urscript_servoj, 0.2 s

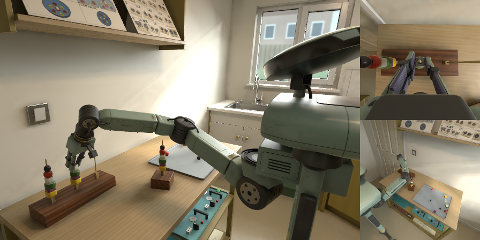R joints 19 107 -82 74 -100 85 -124, 902 202 166, 50 1 -86, 1 -100 0, 23. Torso joints 618. Base. Camera 131 656 574, 50 -82 -27, -85 -52 1
servoj([0.3275, 1.8697, -1.4366, 1.2873, -1.7531, 1.4800, -2.1703])
rq_move(206)
set_torso([0.618])
set_base([0.000, 0.000, 0.0000])

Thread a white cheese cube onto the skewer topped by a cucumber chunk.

servoj([0.3294, 1.8650, -1.4392, 1.2938, -1.7549, 1.4761, -2.1655])
rq_move(211)
set_base([0.000, 0.000, -0.0001])
